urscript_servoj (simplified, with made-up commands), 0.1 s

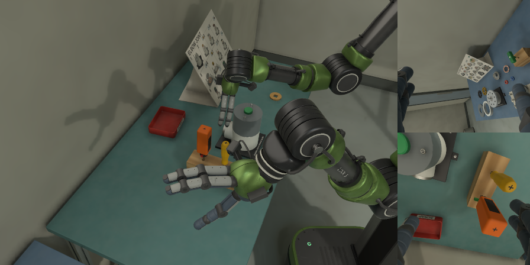R joints -12 22 87 -42 -107 -87, 616 -187 1089, 14 0 -99, 3 100 1, 121, tips 0 -70 146, 12 68 147, -12 68 147. L joints 15 30 111 0 -109 0, 717 391 1362, 92 24 -32, -31 -8 -95, 126, tips 0 75 145, 12 -74 147, -12 -74 147. Torso joints 827. Base. Camera 698 749 1888, 0 -72 -70, -100 -1 0
right: servoj([-0.2030, 0.3883, 1.5142, -0.7375, -1.8593, -1.5235])
right: rq_move(11)
right: set_thumb([0.000, -0.070, 0.146])
right: set_index([0.012, 0.068, 0.147])
right: set_middle([-0.012, 0.068, 0.147])
left: servoj([0.2632, 0.5164, 1.9332, 0.0026, -1.8961, 0.0003])
left: rq_move(0)
left: set_thumb([0.000, 0.075, 0.145])
left: set_index([0.012, -0.074, 0.147])
left: set_middle([-0.012, -0.074, 0.147])
set_torso([0.827])
set_base([0.000, 0.000, 0.0000])

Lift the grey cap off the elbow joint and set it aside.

right: servoj([-0.1608, 0.2918, 1.6656, -0.7306, -1.7787, -1.7623])
right: rq_move(10)
left: servoj([0.2627, 0.5166, 1.9332, 0.0017, -1.8960, 0.0007])
set_base([0.000, 0.000, 0.0002])
